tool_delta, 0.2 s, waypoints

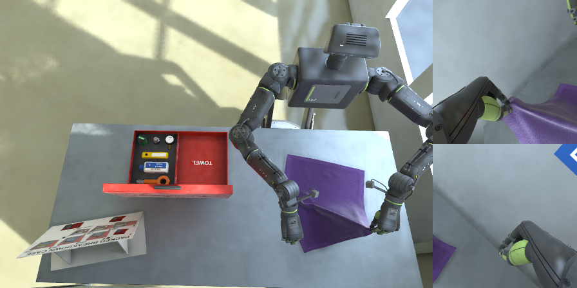R 317 1222 131, 5 97 -24, 18 -24 -95, 0, tips 14 41 124, 18 52 126, 6 43 68, -10 41 61, -21 40 55. L 641 1222 164, -6 97 -24, 24 24 94, 0, tips 15 -38 125, 16 -54 126, 7 -45 63, -10 -43 56, -22 -42 51. Base. Camera 2278, 2 92 40, 100 -2 0

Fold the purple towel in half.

R500500500t501505498i500497499m500500501r500500500l500500500 L503513497500500500500t505462480i508536479m500500500r500500500l501501501 B513500500
